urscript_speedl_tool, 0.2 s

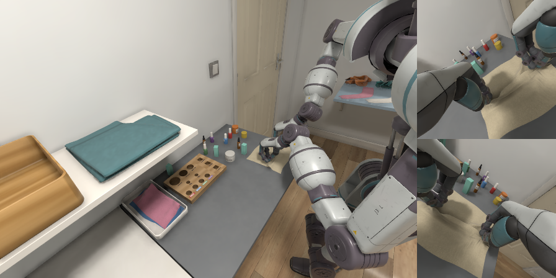R 368 718 952, -2 100 1, -84 -3 55, 0, tips 24 57 152, 37 64 153, 9 56 152. L 263 719 816, -3 100 2, 75 4 -66, 0, tips 20 -53 151, 30 -62 155, 6 -56 152. Base. Camera 755, -5 57 82, 100 9 0

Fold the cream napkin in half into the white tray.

speedl(in_tool([0.002, 0.003, -0.038, -0.09, 0.00, 0.00]), a=5) # right
rq_move(255) # right
set_thumb([0.000, 0.000, 0.000]) # right
set_index([0.000, 0.005, 0.004]) # right
set_middle([0.000, 0.000, 0.000]) # right
speedl(in_tool([-0.003, -0.006, -0.038, 0.10, 0.03, 0.00]), a=5) # left
rq_move(255) # left
set_thumb([0.000, 0.000, 0.000]) # left
set_index([0.000, 0.000, 0.000]) # left
set_middle([0.000, 0.000, 0.000]) # left
set_base([0.000, 0.000, 0.00])
